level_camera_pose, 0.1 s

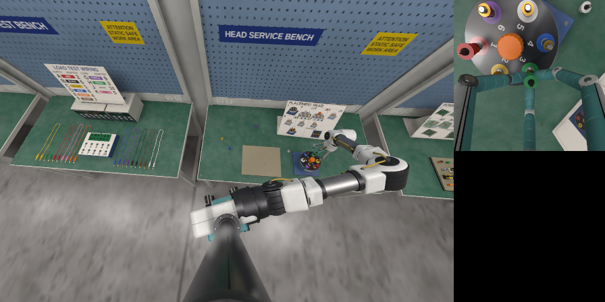R 649 1048 383, 0 100 2, 12 -2 99, 10, tips 0 -10 198, 12 7 199, -9 6 198. Base. Camera 1179, -1 93 36, 100 1 0
R662762346500600502512498599010t500500500i500500500m500500500 B500500500

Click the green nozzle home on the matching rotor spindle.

R662761346500600502512498599010t500499500i501500500m499500500
